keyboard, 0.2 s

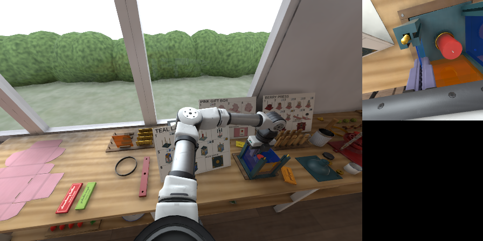R 384 542 388, 0 100 0, 99 0 11, 2. Base. Head -7 39. Camera 673, 0 63 78, 100 0 0

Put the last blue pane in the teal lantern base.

> f9 x2
